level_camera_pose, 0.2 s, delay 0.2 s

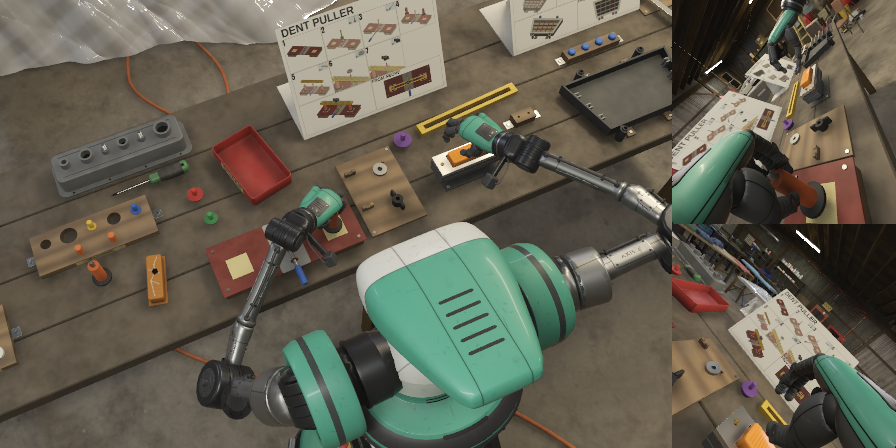R 276 1361 902, -23 92 32, -68 -39 62, 32, tips 15 23 125, 24 70 125, 6 70 125, -10 41 66, -22 39 60. L -15 1411 744, 9 95 31, -62 30 -72, 20, tips 16 -29 124, 21 -64 126, 4 -64 125, -12 -58 122, -28 -60 109. Base. Camera 1519, 0 89 45, 100 0 0
R569840476477592532432461562032t500500500i500500500m500500500r500500500l500500500 L496853436509595531438530428020t500500500i500500500m500500500r500500500l500500500 B500500500

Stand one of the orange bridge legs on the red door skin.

Rm500499500l501499500 L496855436509594532438530428006t502483495i499511497m500506498
